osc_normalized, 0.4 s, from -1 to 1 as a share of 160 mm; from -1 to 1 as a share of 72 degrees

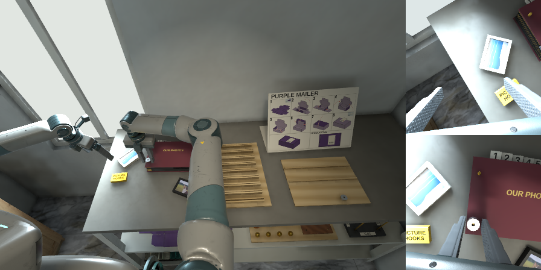R 657 38 62, 0 0 -100, -8 -100 0, 33. L 671 263 112, 23 -10 -97, -39 -92 0, 128. Base. Camera 32 -274 907, 67 4 -74, -2 -100 -6

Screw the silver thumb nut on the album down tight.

[0.002, -0.001, -0.002, -0.001, 0.002, 0.664, 0.48, 0.000, 0.000, 0.000, 0.000, 0.000, 0.000, -1.00, 0.000, 0.000, 0.000]
